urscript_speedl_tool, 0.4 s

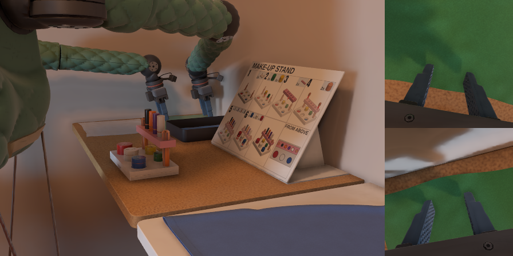R 64 326 1741, 23 97 8, 36 0 -93, 43. L -113 325 1674, 24 97 9, 35 0 -94, 43. Base. Camera 354, 0 22 98, 100 0 0

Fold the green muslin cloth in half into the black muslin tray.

speedl(in_tool([-0.003, -0.001, 0.010, -0.02, 0.01, 0.02]), a=5) # right
rq_move(156) # right
speedl(in_tool([-0.003, -0.001, 0.011, 0.00, 0.00, 0.00]), a=5) # left
rq_move(155) # left
set_base([0.000, 0.000, 0.000])
